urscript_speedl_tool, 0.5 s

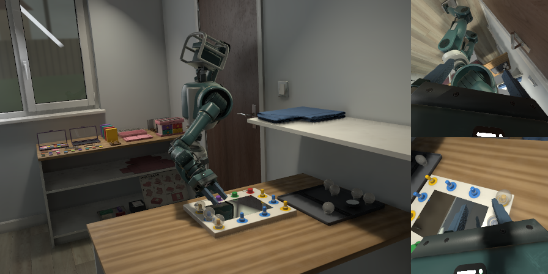R 22 516 1281, 61 66 -43, -57 -2 -82, 54. L -3 200 2411, 22 81 -54, 89 -40 -23, 110. Base. Camera 618, -1 21 98, 100 6 0

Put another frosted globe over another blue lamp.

speedl(in_tool([0.124, -0.179, 0.151, 0.00, 0.11, 0.00]), a=5) # right
rq_move(129) # right
speedl(in_tool([0.000, 0.000, 0.000, 0.00, 0.00, 0.00]), a=5) # left
rq_move(0) # left
set_base([0.000, 0.000, 0.000])
